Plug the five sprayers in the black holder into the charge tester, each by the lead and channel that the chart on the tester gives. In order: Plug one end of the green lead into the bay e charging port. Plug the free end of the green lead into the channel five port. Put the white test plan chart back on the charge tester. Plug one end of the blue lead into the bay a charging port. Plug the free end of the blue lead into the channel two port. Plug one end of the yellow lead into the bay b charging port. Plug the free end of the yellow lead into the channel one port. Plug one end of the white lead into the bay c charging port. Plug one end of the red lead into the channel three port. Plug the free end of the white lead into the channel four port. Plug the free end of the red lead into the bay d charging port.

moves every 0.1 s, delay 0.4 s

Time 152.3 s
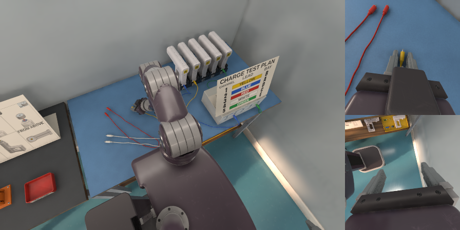C563 R598622239515590540589470534094e536528203 L434729381431567530540500592025e478622356 E563563

L501499499500500499494
hold
L501499498
hold
L501499499500500500481
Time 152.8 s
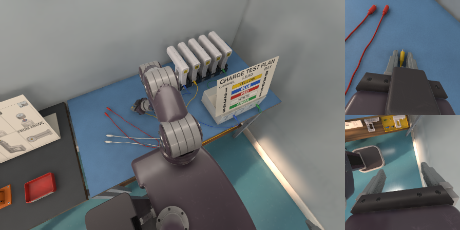C563 R598622239515590540589470534094e536528203 L434729381432567530540500592019e478622356 E563563

hold
hold
hold
hold
hold
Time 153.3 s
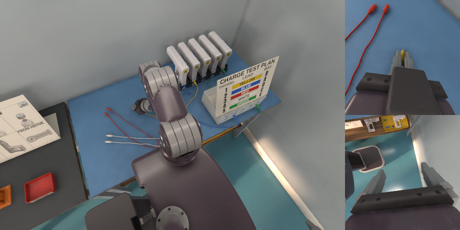C563 R598622239515590540589470534094e536528203 L434729381432567530540499592010e478621356 E563563

hold
hold
L501499499
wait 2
L501499500
hold
L501498499
L502490498
L504480498
L507471498
L512468495500501501500
L523471491500503501500
L536479486500505501500
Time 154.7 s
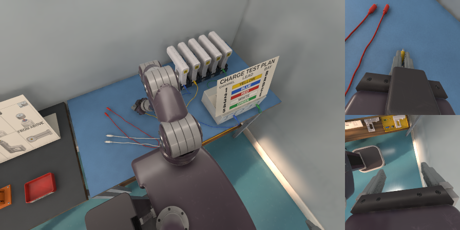C563 R598622239515590540589470534094e536528203 L435726381432567530540499592010e478617356 E563563

L545488483500507501500
L549494481500508501500
L551496481500508500500
L552496481500508500500
L551496481500508500500
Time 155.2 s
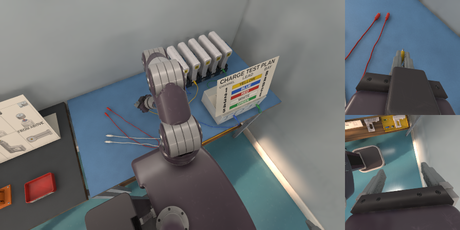C563 R598622239515590540589470534094e536528203 L447713376434567534545500589010e489605358 E563563

L551496480500509500500
L551497480500509500500
L551497481500508500500
L551497481500508500500
L551496481500508500500
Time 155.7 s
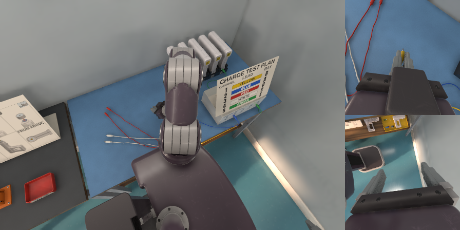C563 R597622239515590540589470534094e535528203 L474711367439567543557500582010e516606355 E563563

L551497480500508500500
L552497481500509500500
L551497481499509500500
L552497481499508500500
L551498481500508500500
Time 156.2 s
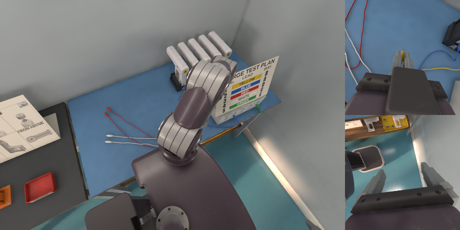C563 R597622239515590540589470534094e535528203 L501710357446566552569500573010e548605339 E563563

L552498481500508500500
L552497481500508499500
L552497481499508499500
L552498482499508500500
L552499483500508500500
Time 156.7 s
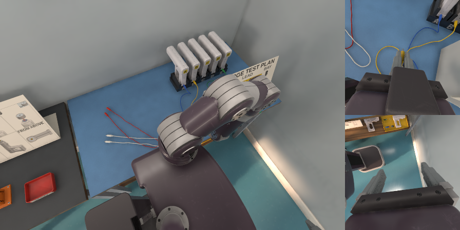C563 R597622239515590540589470534094e535528203 L531708346455566560580500560010e568602315 E563563

L550504490500506500500
L548509498499505500500
L541514508
L533516515500502499500
L524514516
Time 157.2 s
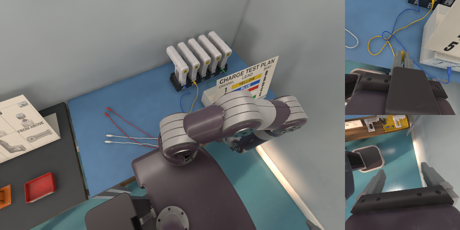C563 R597622239515590540589470534094e535528203 L556707338463566565587500549010e576601299 E563563

L517511512
L508506506
hold
hold
L499499500
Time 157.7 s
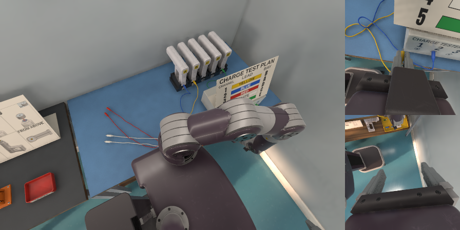C563 R597622239515590540589470534094e535528203 L574715344465566566589500546010e578610301 E563563

hold
hold
L498499500
hold
L498500500
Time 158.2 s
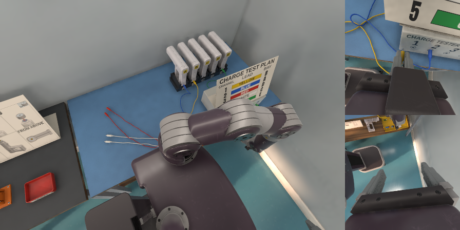C563 R597622239515590541589470534094e535528203 L575715345466566566589500546010e578610302 E563563

hold
hold
hold
L504502504
L509505509
L512507511
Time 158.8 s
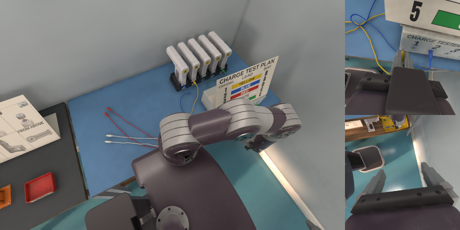C563 R597622239515590541589470534094e535528203 L575716345466566566589500546010e578610302 E563563

L513507511
L509506510
L505503508
L500501506
L498500505
L497499504
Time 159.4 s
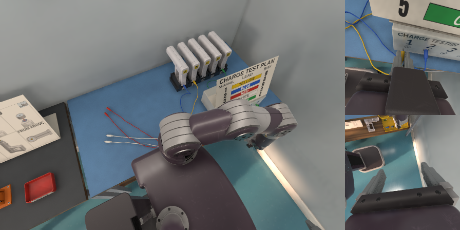C563 R597622239515590541589470534094e535528203 L580719350465566566589500546010e578616305 E563563

L498499503
L498499502
hold
hold
L498499503
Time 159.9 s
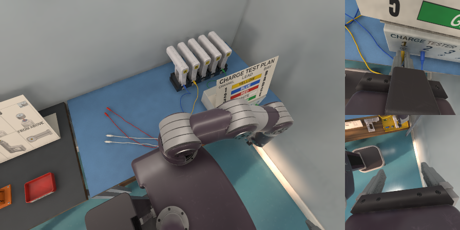C563 R597622239515590541589470534094e535528203 L580719352466567566589500546010e577616307 E563563

L497499505
L496499507
L496499507
L496499506
hold
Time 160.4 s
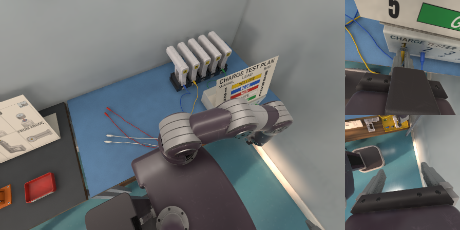C563 R597622239515590541589470534094e535528203 L580719353466567566589500546010e577616308 E563563

hold
L497500504
L497500505
hold
hold
hold
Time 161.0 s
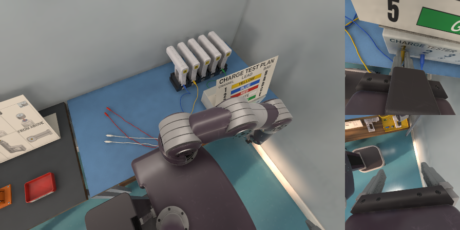C563 R597622239515590541589470534094e534528204 L579719355466567566589500546010e576616310 E563563

L498500503
L499500501
L499500500
L500500499500501500500
hold
hold
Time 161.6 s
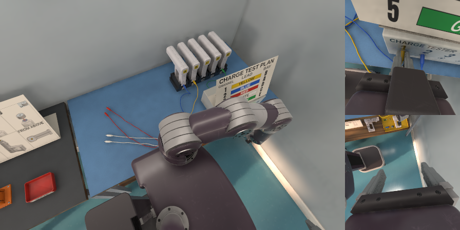C563 R597622239515590541589470534094e535528204 L579719355466567566589500546010e577616309 E563563

L499499499500500500514
L500499499500500500512
hold
L499499500
hold
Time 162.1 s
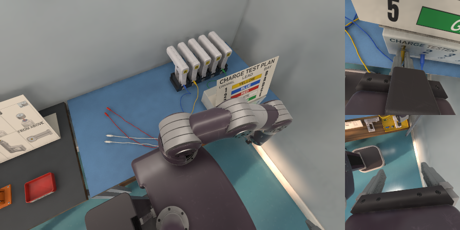C563 R597622239515590541589470534094e535528203 L580719354466566567589500545010e577616308 E563563

hold
hold
L500494497
L501487494
L500482491
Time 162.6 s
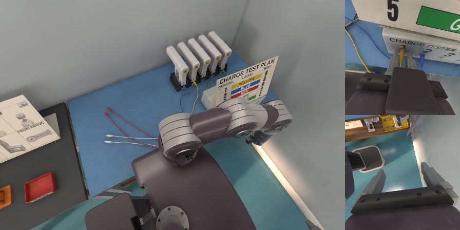C563 R597622239515590541589470534094e535528203 L580719354466566567589500545022e577616308 E563563

L497480487
L493480481
L490482477
L490486480
L492490486
L495495493
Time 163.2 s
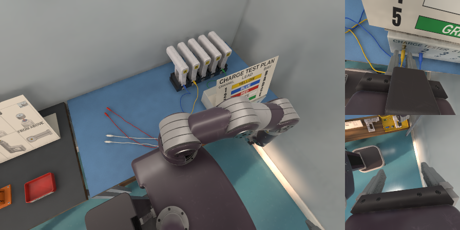C563 R597622239515590540589470534094e535528203 L579712349467567567589500545022e578607304 E563563

hold
L499499500
hold
B499500500
B492500500
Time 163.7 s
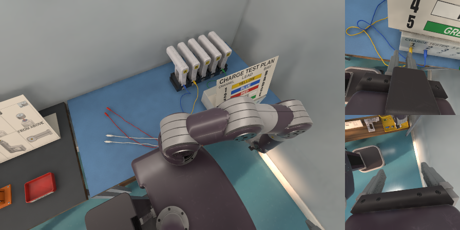C563 R597622239515590541589470534094e535528203 L576707342466567567589500545022e578602300 E563563

B480500500
B465501500
B453501500
B444501500
B439500500
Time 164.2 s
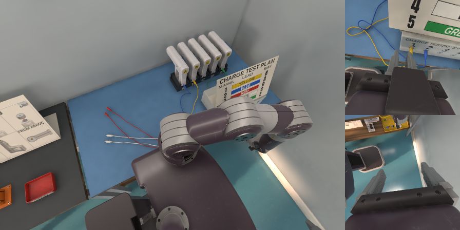C563 R597622239514590540589470534094e531528201 L575707341466566566589501545022e575602298 E563563

B439500500
B444501501
B452501501
B463500500
B476500500
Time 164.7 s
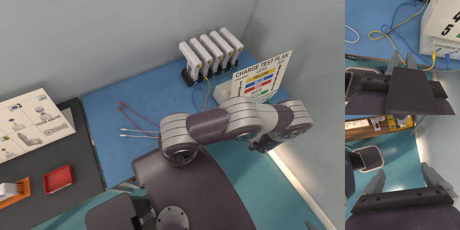C563 R597621239515590541589470534094e532528202 L576706341466567567589500545022e576602298 E563563

hold
hold
hold
hold
hold
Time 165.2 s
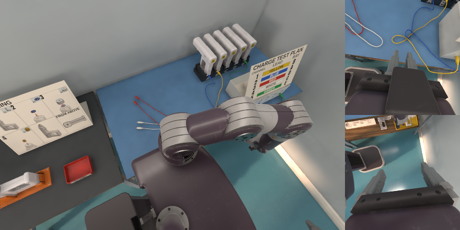C563 R598621239515590541589469534094e537528204 L577706342466566567589500545022e580602301 E563563

hold
hold
hold
hold
hold
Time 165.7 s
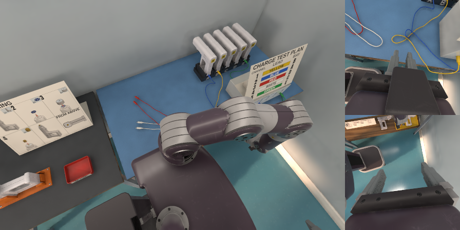C563 R597622239515590541589470534094e534528203 L576707342466566566589500545022e578602299 E563563

L489500500500498499500
L476500501499495498500
L462501502498491497500
L452503502498489496500
L446504502497488496500
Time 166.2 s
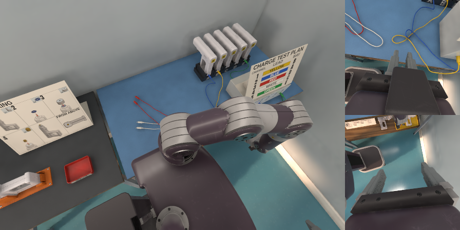C563 R597622239515590540589470534094e535528203 L576707342466567566589500545022e578602300 E563563

L443503502497487496500
L443503502497486495500
L443503502497486495505
L443503501497486496500
L443503501497486496496
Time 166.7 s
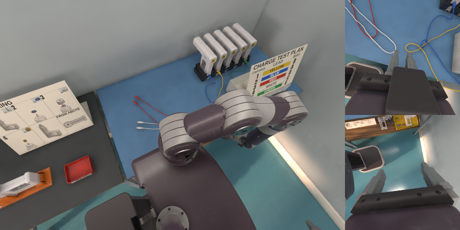C563 R597622239515590541589470534094e535528203 L553709343459571557580497560022e573598309 E563563

L444503502497486495500
L444504501497486495500
L444504501498486496500
L445503500498486496500
L446503500497486495500
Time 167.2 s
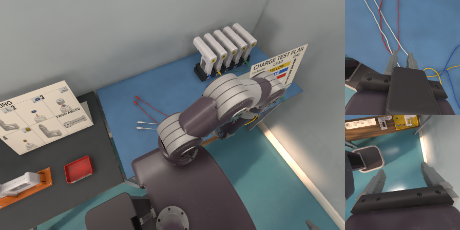C563 R597622239515590541589470534094e535528203 L524711344453578541561495579023e558598327 E563563

L446503501497486495500
L445504502497486496505
L446503502498486496500
L446503502498486496500
L446503503498487496500
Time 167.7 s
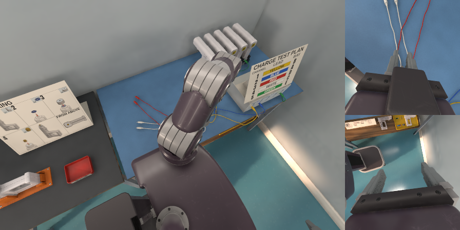C563 R597622239515590541589470534094e535528203 L494713344452584524538495592023e526598347 E563563

L448503503497488497500
L452502503498488497500
L463501503498491498500
L475500502499494499503
L487499501
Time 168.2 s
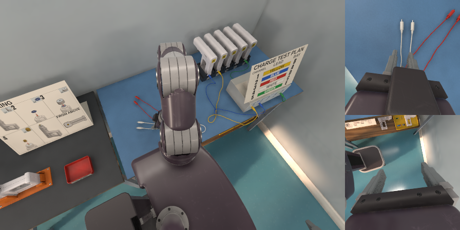C563 R598622239515590541589470534094e536528203 L466715345456589509514498599028e487596351 E563563

L496499501500499501494
hold
hold
hold
hold
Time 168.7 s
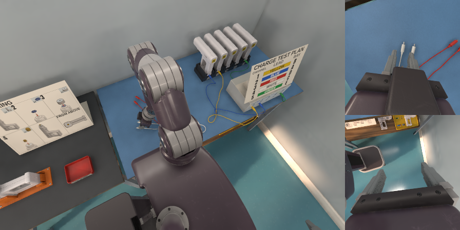C563 R598622239515590541589470534094e536528203 L451716346458591501502500600031e475595349 E563563

L500499499
L500501499
L498508500
L496516500500501500500
L495522501
L495523501500501500500
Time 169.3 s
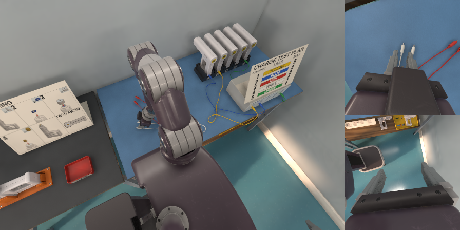C563 R598622239515590540589470534094e536528203 L451717346458591501502500600025e475595349 E563563

L497519500
L499514499
L500509499
L501505499
L500502500
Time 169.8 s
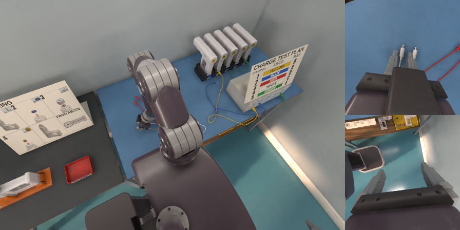C563 R598622239515590540589470534094e536528203 L449727346458591501503501600025e472606349 E563563

hold
hold
L500500499500500500494
L500500499500500500475
hold
